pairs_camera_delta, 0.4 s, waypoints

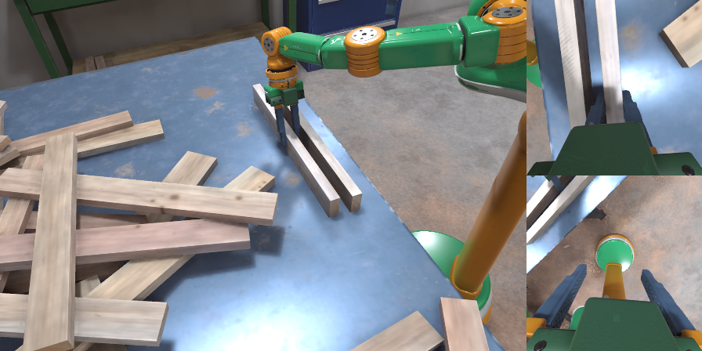R 277 -365 826, 6 72 69, 43 -65 63, 80. L 65 -87 945, 15 86 49, -94 28 -21, 22. Camera 631, -6 -72 -69

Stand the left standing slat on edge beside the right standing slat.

R: position x=+1 y=+0 z=+0 rotation rx=-0.1 ry=+0.0 rz=+0.1 | L: position x=+3 y=+7 z=+7 rotation rx=+0.2 ry=-0.2 rz=+0.2 grip=-22
